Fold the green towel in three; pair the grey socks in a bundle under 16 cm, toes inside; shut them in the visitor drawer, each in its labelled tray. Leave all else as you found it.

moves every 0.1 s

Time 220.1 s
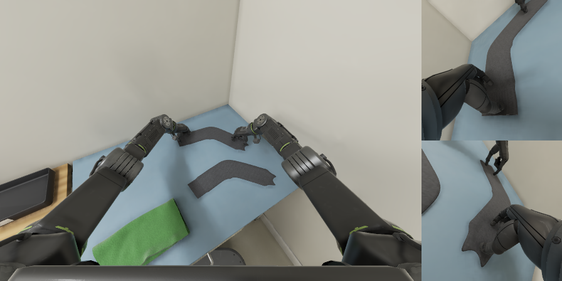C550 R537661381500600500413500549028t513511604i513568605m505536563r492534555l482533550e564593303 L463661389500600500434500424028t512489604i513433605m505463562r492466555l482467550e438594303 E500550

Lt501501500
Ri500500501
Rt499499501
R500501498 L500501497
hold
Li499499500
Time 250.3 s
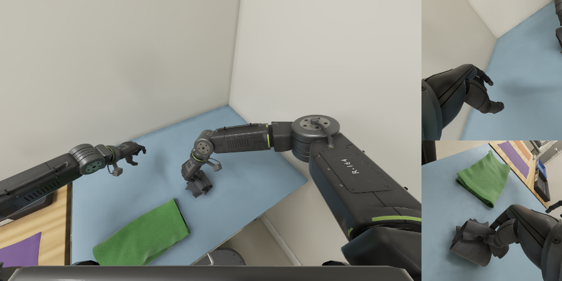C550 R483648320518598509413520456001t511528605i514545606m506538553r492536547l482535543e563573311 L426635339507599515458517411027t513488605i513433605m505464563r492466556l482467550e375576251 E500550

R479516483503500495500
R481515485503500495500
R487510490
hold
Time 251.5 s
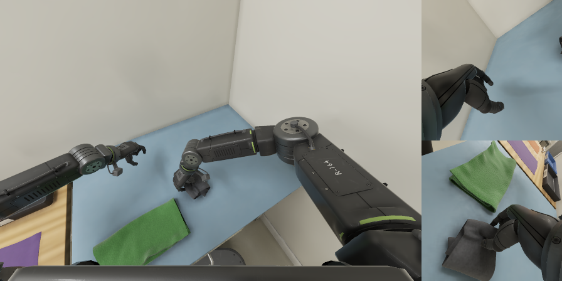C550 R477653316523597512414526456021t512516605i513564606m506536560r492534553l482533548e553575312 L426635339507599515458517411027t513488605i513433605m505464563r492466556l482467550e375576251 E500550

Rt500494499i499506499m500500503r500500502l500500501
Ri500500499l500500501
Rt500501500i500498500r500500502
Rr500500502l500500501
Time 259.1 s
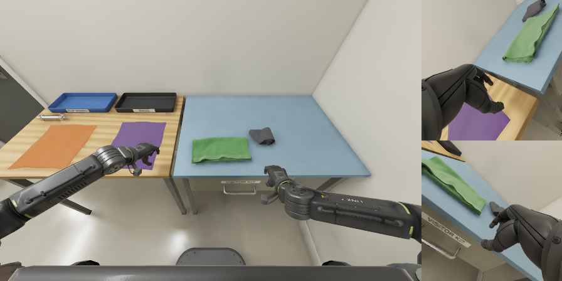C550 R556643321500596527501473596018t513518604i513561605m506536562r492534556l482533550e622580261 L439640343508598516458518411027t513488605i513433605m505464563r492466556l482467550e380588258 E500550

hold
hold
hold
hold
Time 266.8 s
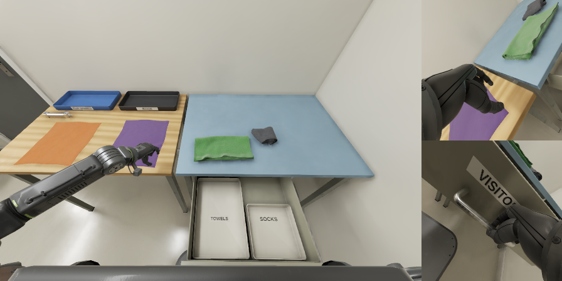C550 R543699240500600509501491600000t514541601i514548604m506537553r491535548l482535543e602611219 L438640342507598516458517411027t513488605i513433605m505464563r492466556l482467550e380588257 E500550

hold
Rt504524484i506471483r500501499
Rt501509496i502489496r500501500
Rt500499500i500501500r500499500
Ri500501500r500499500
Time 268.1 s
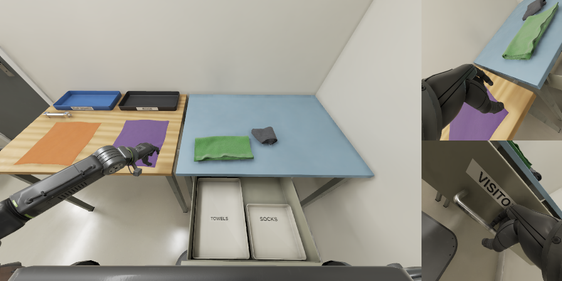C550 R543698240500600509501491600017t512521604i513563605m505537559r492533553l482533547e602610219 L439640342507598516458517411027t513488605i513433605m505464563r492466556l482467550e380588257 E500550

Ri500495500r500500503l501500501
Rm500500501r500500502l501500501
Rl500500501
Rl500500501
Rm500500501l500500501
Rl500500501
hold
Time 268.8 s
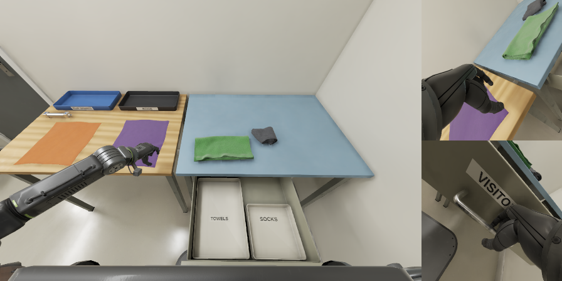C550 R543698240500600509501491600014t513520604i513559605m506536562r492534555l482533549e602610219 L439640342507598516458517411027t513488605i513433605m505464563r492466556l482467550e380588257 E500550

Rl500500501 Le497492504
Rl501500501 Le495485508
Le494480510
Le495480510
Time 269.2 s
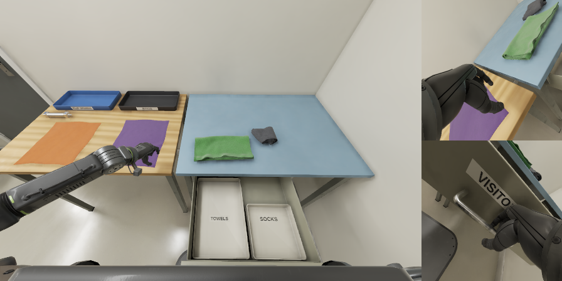C550 R543698240500600509501491600014t513520604i513559605m506536562r492534555l482533550e602610219 L439640342507598516458518411027t513488605i513433605m505464563r492466556l482467550e379583259 E500550

R500497499500499500500 L501499500e497483510
R502486500497493500500 L503500501500496499500e500493508
R504472500493487500500 L507501504499492497500
R506460501493482500500 L511502505499488496500
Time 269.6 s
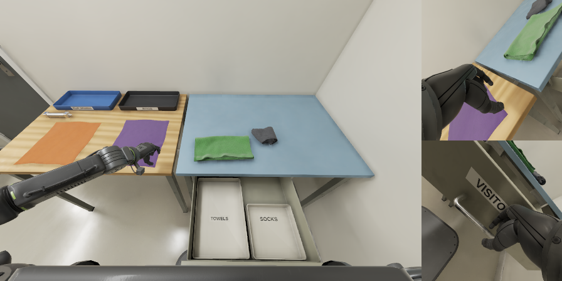C550 R544692240500600503492497600014t512520604i513559605m506536562r492534555l482533550e606607221 L440640343508598516464518408027t513488605i513433605m505464563r492466556l482467550e379580262 E500550

R507454501495479499500 L513501507499486496500
R508451500497478500500 L514502508499485496500
R508450500499477500500 L514502508499484496500
R507452505499477501500 L514502508499483495500
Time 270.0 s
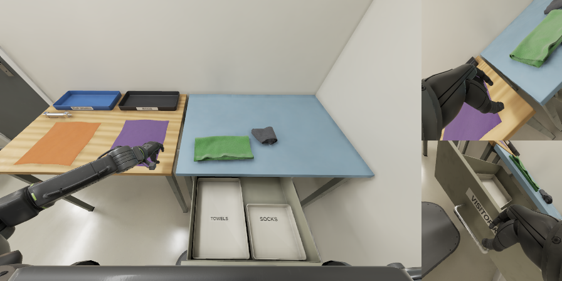C550 R546677240500600500468501595014t512520604i513559605m506536562r492534555l482533550e618593226 L444641346510598516480517404027t513488605i513433605m505464563r492466556l482467550e382587264 E500550

R505457513499478503500 L515502509499483495500
R501470531497480506500 L516503509499482495500
R497482548494482509500 L517503510499481495500
R494491561492483511500 L518503510499480494500
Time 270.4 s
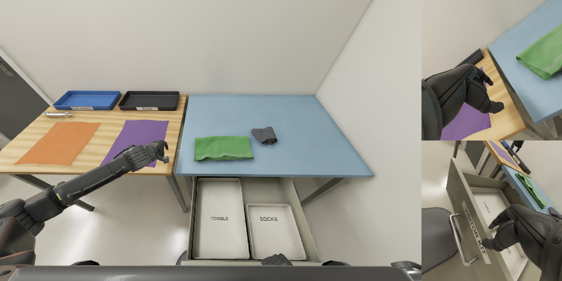C550 R547665249496600495445502584014t512520604i513559605m506536562r492534555l482533550e625579234 L450642349513598516503516401027t513488605i513433605m505464563r492466556l482467550e389595268 E500550

R492493566492485512500 L518503511499479494500
R492494568492486512500 L518503510499479494500
R492494569493487511500e497499540 L518503510499479494500
R493494569495488509500e493498550 L518503509499480494500
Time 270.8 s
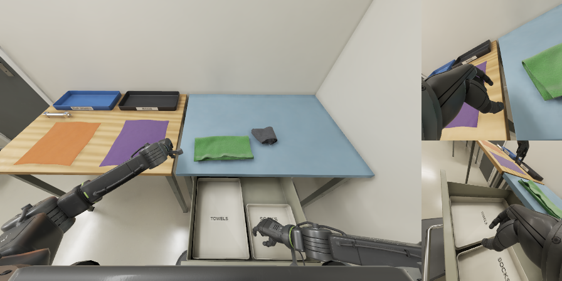C550 R544664275484597481429502570014t512520604i513559605m506536562r492534555l482533550e625577245 L457644354517597519532513406027t513488605i513433605m505464563r492466556l482467550e399604272 E500550

R493494568496490507500e489495558 L518503510499480495500
R495493563497491504500e488488558 L516503509499481495500
R497492557498491502500e485486555 L518502509499483495500e522500522
R498491552500491501500e485488544 L519502507499485494500e505465545
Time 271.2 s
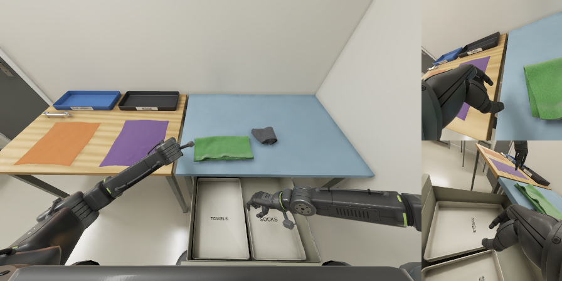C550 R542662296481595475421501561014t512520604i513559605m506536562r492534555l482533550e621574265 L464645357519596521553508416027t513488605i513433605m505464563r492466556l482467550e409609277 E500550

R498489548501491500500e487494531 L516501507499484495500e498436561
R497487544502490499500e489499523 L509503507498483496500e503430560
R497482544504489498500e489499520 L507502509498481496500e516438551
R498478545507487497500e489497520 L510502510497480495500e528450543
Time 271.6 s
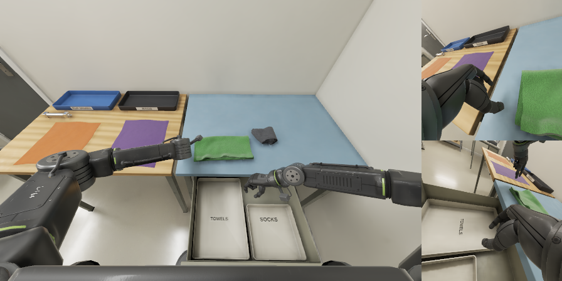C550 R542658310485596475415500552014t512520604i513559605m506536562r492534555l482533550e617573275 L469646360520595524568504427027t513488605i513433605m505464563r492466556l482467550e411588297 E500550

R499475550510485497500e487497521 L514501511497479494500e536461535
R501477554512483497500e485499522 L516502511497479494500e538472527
R503481558514483498500e482504523 L517501510498480494500e538481521
R504487559515483500500e480509523 L516501509499481495500e535487515
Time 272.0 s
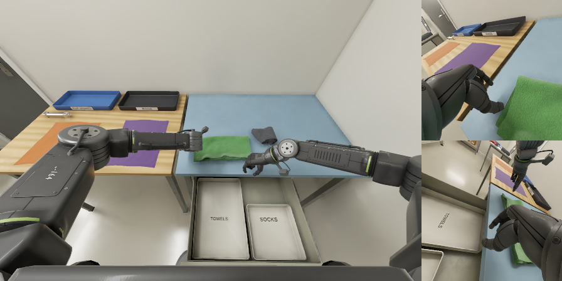C550 R543650333493599488405497532014t512520604i513559605m506536562r492534555l482533550e612572282 L475647365521594527586496449027t513488605i513433605m505464563r492466556l482467550e424576307 E500550

R506493561516484501500e476514523 L514501508499483495500e532492511
R507497562517484502500e472517523 L513501507499485496500e529495508
R508499562517484503500e466519525 L512502506498486496500e527498506
R508500562517484503500e459519528 L512502506499486496500e527500504
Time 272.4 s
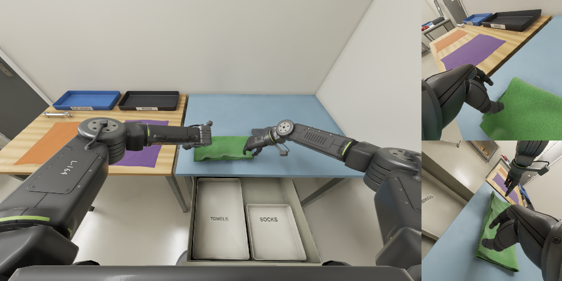C550 R545649356490599505401489510014t512520604i513559605m506536562r492534555l482533550e602578290 L480648368520593529594490467027t513488605i513433605m505464563r492466556l482467550e434574311 E500550

R508501557516486503500 L511501506499487496500e525501503
R506501549514488502500 L510501505499488496500e522501502
R504501533511492501500 L506500503499492497500e515501501
R501500516 L503500501500496499500
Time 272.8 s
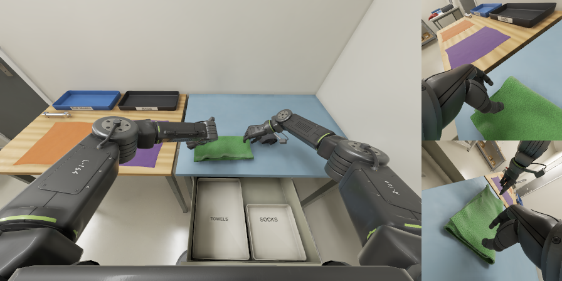C550 R547649372484597519401485494014t512520604i513559605m506536562r492534555l482533550e587583299 L483649369520593531597486480027t513488605i513433605m505464563r492466556l482467550e441574311 E500550

L500499499
hold
hold
hold
hold
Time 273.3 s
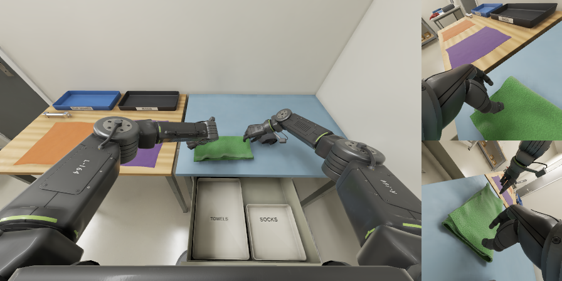C550 R547649373485597520401486494014t512520604i513559605m506536562r492534555l482533550e585583300 L483649369520593531597486480027t513488605i513433605m505464563r492466556l482467550e442574311 E500550

hold
R498499497 L498499499
hold
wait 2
R499500499t500499500i500501500 L499501499
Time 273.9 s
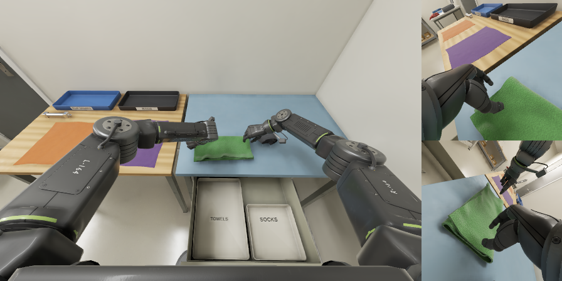C550 R547649373485597520401486494014t512520604i513559605m506536562r492534555l482533550e586583300 L483649370520593531597486480027t513488605i513433605m505464563r492466556l482467550e442574311 E500550

R500509499t500493500i500506500 L499511499
R500519499t500492500i500508500 L500520498
R500523498t500493500 L500524498
R499521499i500503500 L499522498
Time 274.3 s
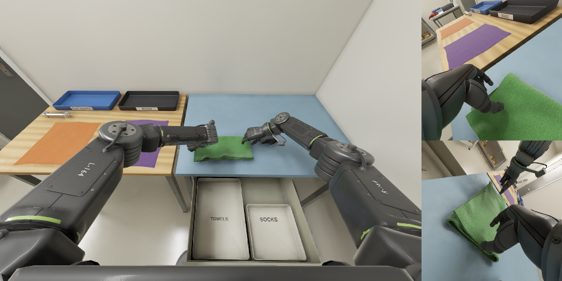C550 R547655373485597520401486494025t512514604i513566605m506537563r492534555l482533550e581586301 L483655370519593531597486480027t513488605i513433605m505464563r492466556l482467550e444578310 E500550

R499518498 L499519499
R499514498 L499515499
R499508498
R499503497
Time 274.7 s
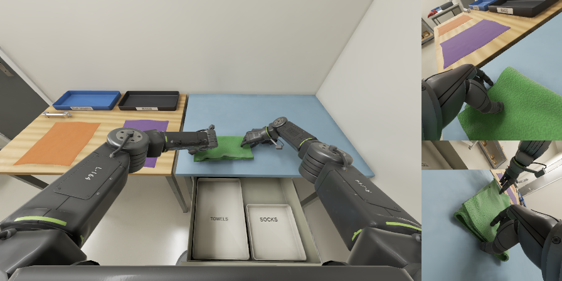C550 R547661374485597520401486494027t512512604i513567605m506537563r492534555l482533550e573589303 L483661370520593531597486480027t513489605i513433605m505464563r492466556l482467550e446582309 E500550

hold
L500501499
Lt499499500
Rt501500500
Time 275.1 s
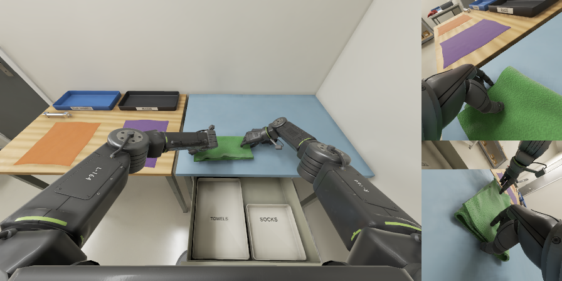C550 R548661374485597520401486494027t512512604i512567605m506537563r492534555l482533550e572589303 L483661370520593531597486480027t513488605i513433605m505464563r492466556l482467550e446582309 E500550

hold
R499501498 L499501499
Rt502499500 Li500501501
hold
R499501497 Lt498499499
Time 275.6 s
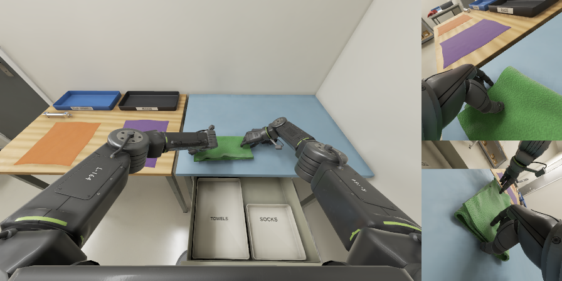C550 R548661374485597520401486494027t512512604i513567605m506537563r492534555l482533550e571589304 L483661370520593531597486480027t513488605i513434606m505464563r492466556l482467550e446582310 E500550

Li499500500
hold
Rt501502501i500497500 Lt499497500i500504500
R498501497t500505500i500495500 L501502499t499495501i500506500
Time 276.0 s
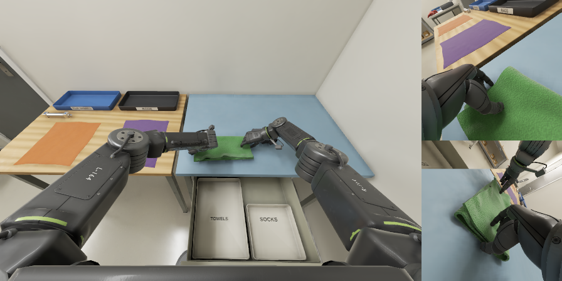C550 R548661374485597520401486494026t512513604i512567605m506537563r492534555l482533550e571589304 L483661370520593531597486480027t513489604i512434606m505464563r492466556l482467550e446582310 E500550

R497501497 L502501499
R495501497i500495500 L503501499t500495500i500506499
R495501497t501504500i500495500 L503501500t500495500i500506500
Rt501504500i500495500 L503501500t500495500i500506500
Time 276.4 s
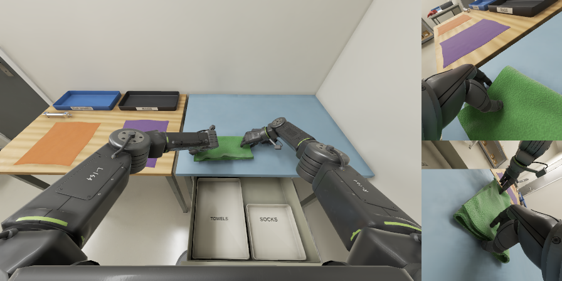C550 R547661374485597520401486494021t512516604i512563605m506537563r492534555l482533550e572589303 L484661370520593531597486480020t513485605i513441605m506464563r492466556l482467550e447582309 E500550

R496501497i501495500 L503501500t500495500i500505500
R496501498t501504500i501495500 L503501500t499495500i500506500
R496501498i501495500 L503501500t500495500i501506500
R496501497t500504500i500495500 L503501499t500495500i501506500
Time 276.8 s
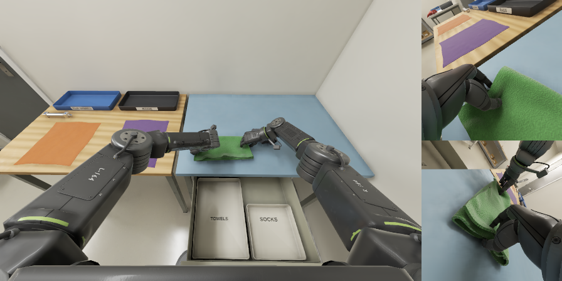C550 R545661374485597520401486494014t512520604i512558605m506536563r492534555l482533550e572589303 L485661370520593531597486480011t512480605i513448606m506464563r492466556l482467550e448582309 E500550

R496501497t500504500i500495500 L503502499t500494500i501507500
R496501497t500504500i500495500 L503502499t500494500i500507500
R496501498t500504500i500495500 L503502500t500494500i501507499
R496501498t500504500i500495500 L503502500t500493500i501509498
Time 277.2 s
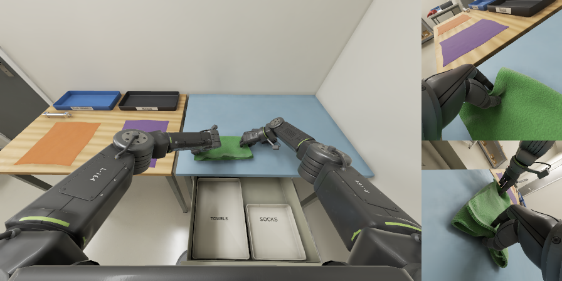C550 R544661374485597520401486494009t512523604i513553605m506537563r492534555l482533550e573589303 L487661370520593531597486480006t513476605i513452607m506464563r492466556l482467550e449583309 E500550

R495501498t501505500i501495500 L503502500t500496499i501506498
R496502497t501506500i501494500 L503502500t500489497i502513496m500500499r500500499
R496502497i501494500 L503502499t501482494i504521492m500500497r500500497l500500498
Rt500502499i501493499 L503502499t501477492i504523490
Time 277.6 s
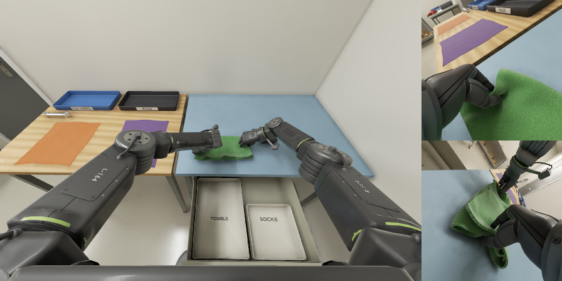C550 R543660374485597520401486494007t512523605i513550606m506537563r492534555l482533550e574589303 L488661370520593531597486480004t514476605i514455606m506464562r492466555l482467550e451583309 E500550

Rt501511497i502491497m500500499 Lm500500497
Rt502519495i503485494m500500497r500500498l500500498 Lm500500497r500500498l500500498
Rt503525492i504480491 Lr500500498
Rt502523492m500500497r500500497 Lm500500497r500500498l501500498
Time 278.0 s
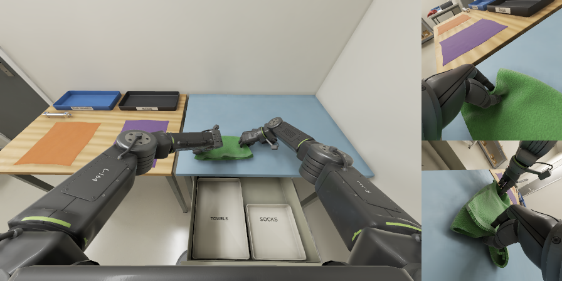C550 R543660374485597520401486494004t513525605i514548606m506537561r492534554l482533549e574589303 L488661370520593531597486480002t514474605i514456606m506464558r492466552l482467547e451583309 E500550

Rm500500497l501500498 Lr500500498l501499498
Rr500500498 Lm500500497r500500498
R498498499500500498500m500500497r500500498l501500498 L500497500r500500498l500500498e503496502
R497488499500500496500r500500498l500500498 L501487500m500500498r500500498l500500498e499491504
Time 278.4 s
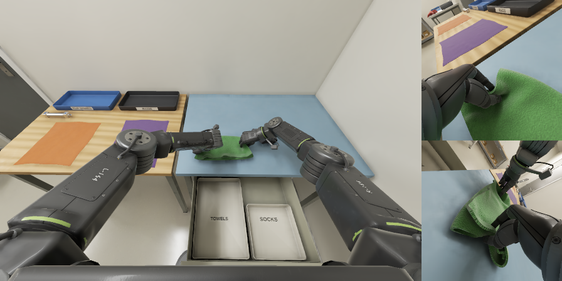C550 R542660374486597520401487494003t512527605i513548606m506537557r492533551l483533546e574589303 L488660370520593531597486480002t514474605i514456606m506464554r492466549l482466544e451582309 E500550

R496478498500500493500m500500497r500500498 L502478499500500501500m500499498r500499498e497485506
R496470497500500492500t502520493r500500498l500500498 L503470499500499502500l500499499e498481506
R496466496501500492500m500500498r500500498 L503468498e500476507
R496468496501500493500m500501498r500501498l500501498 L502469499500500502500r499499499e503473507
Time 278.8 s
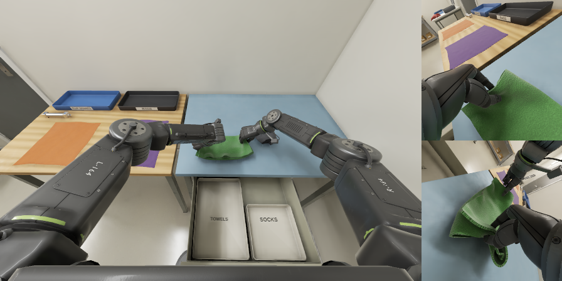C550 R541650373495598521400496494002t513527605i513547606m506537554r492533549l482533544e584582301 L489650370518593531597488480002t514474605i514456606m506463553r492465548l482465543e450576311 E500550

R496475497500500495500 L501475499e504476506
L500485499500500501500
R498494499r500501499l500501499 Lr500499499
hold
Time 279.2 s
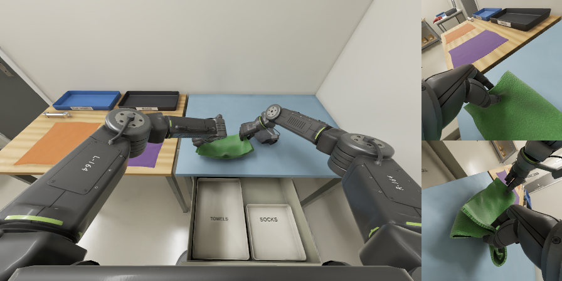C550 R541646373498598520400499494003t513527605i513547606m506538553r492535548l482535543e587578301 L490645370517593531597489480002t514474605i514456606m506463553r491465547l482465543e450569312 E500550

hold
Rr499501500
hold
R499499498500500499500
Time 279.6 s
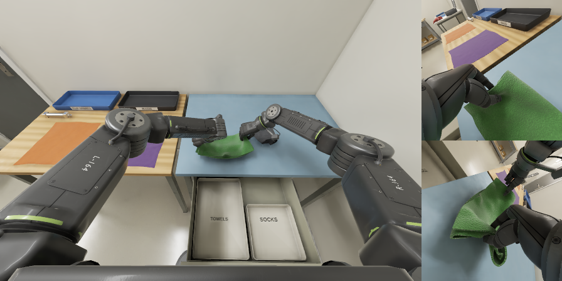C550 R541645373498598520400499494003t513527605i513547606m506538553r491535547l482535542e587578301 L490645370517593531597489480002t514474605i514456606m506463553r492464547l482465543e450569313 E500550

hold
hold
hold
hold
R497496485498506498500e513491496 L500497494500507500500
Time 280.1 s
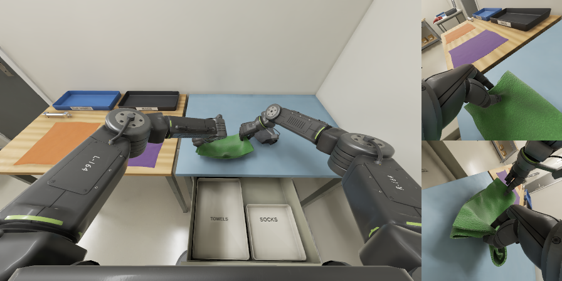C550 R541645372499598520400500495003t513527605i513547606m506538553r491536547l482535542e587578301 L490645370517594531597489480002t514474605i514456606m506463553r492464547l482465543e450569312 E500550

R494494470496513497500e527483490 L501495490499513500500
R492492457494518497500e534477486 L501493486498518500500
R490491452493520497500 L502491485497520500500
R489491450492521497500 L502491485496521499500
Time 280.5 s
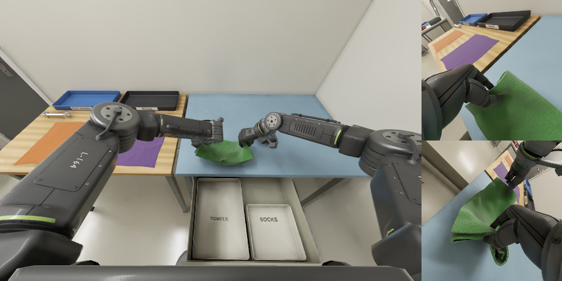C550 R538643359507599513401505516003t512527605i514546605m506538553r491536547l482535542e598570297 L491643365523594524591489460002t515474605i514456606m506463553r492464547l482465543e444565313 E500550

R489492450492521497500 L502492486496521499500
R489492451492521497500 L502493486497521499500
R490492451492521497500 L502492485497521500500e483487499
R490493451492521496500 L503492484497521500500e485487499
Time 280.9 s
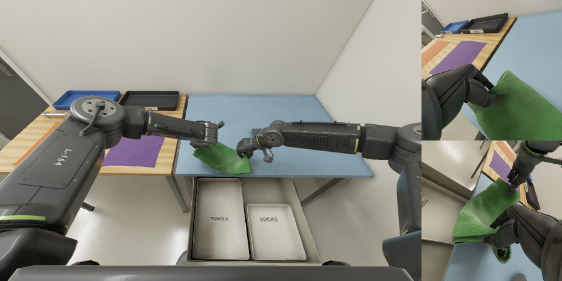C550 R535640341513599501409512540002t510527605i514546605m506538553r491536547l482535542e604562293 L492641360528595514577486438002t516474605i514457606m506463553r492464547l482465543e437562313 E500550

R489495451492521496500 L504493483497521500500e487487499
R488498452492522497500 L505496482498521500500
R487501453493522498500 L506499481499522501500
R486505455495523498500r500501499 L508501479500522501500
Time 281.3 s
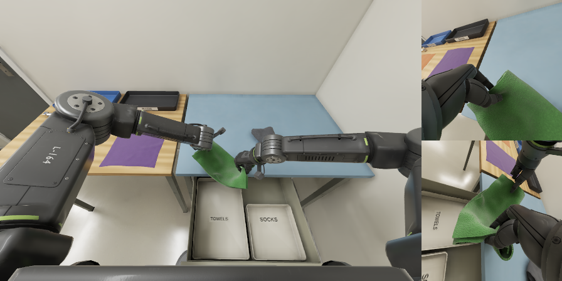C550 R532640324516598489423519561002t509527605i514545605m506538553r491536547l482535542e607561291 L494640354530595504558485420001t517474605i514457606m506463553r492464547l482465543e432558313 E500550

R484508456496523498500 L510504477501522502500
R482512457497523499500 L512507475502522502500
R481515458498522499500e486527506 L513509473502523502500e502501501
R481518458498522499500e483530507 L514510472503523503500
